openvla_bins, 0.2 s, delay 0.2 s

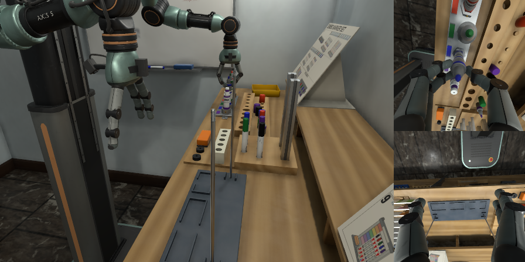R -134 -12 533, 2 91 41, 22 -40 89, 126, tips 0 -75 146, 12 74 147, -12 74 147. L 139 -206 1133, 1 92 40, 100 2 -8, 18, tips 0 18 145, 12 -20 147, -12 -15 146. Base. Camera 1201, -2 -91 -41

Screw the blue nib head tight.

128 128 128 128 128 128 255 128 128 128 128 128 128 128 128 128 128 126 127 128 126 128 34 128 133 130 128 122 130 128 127 129 128 128 128
